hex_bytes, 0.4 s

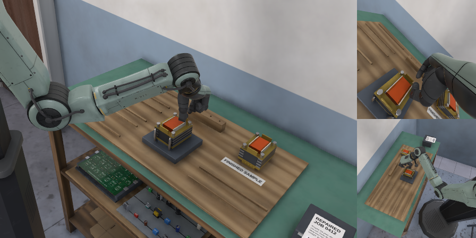R 85 628 869, 0 100 0, 46 0 89, 6, tips 23 39 129, 24 75 130, 8 52 88, -13 48 79. Base. Camera 744, 5 59 80, 100 -9 0

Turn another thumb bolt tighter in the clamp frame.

77D7EA9117FF7F162BF3C80080080080080080080081080B800800800800800800
